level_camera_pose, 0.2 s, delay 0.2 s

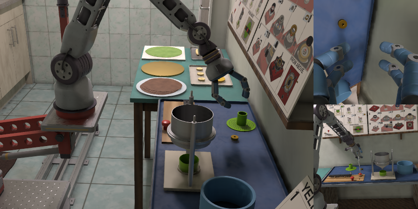R 276 514 1157, 52 79 -31, 85 -52 9, 50, tips 19 -34 146, 18 32 146, -18 32 146, -18 -32 146. Camera 675, 1 42 91, 100 -2 0
R569628539552579469585448509050t500500500i500500500m500500500r500500500

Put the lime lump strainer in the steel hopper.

R579638555552583482563476574054t500499500i500503501m500503500r500497500
